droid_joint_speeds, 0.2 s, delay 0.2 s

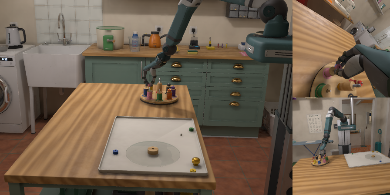R joints 29 67 89 -13 0, 607 -283 971, 0 0 -100, 88 -48 0, 13, tips 15 32 124, 25 59 125, 6 61 125. Torso joints 911. Base. Camera 399 1516 1469, 12 -94 -31, -99 -13 2

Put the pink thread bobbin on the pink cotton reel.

[0.00, -0.02, 0.01, 0.03, 0.00, 1.00, 0.000, 0.000, 0.000, 0.000, 0.000, 0.000, 0.000, 0.000, 0.000, 0.000, 0.000, 0.000, 0.00]
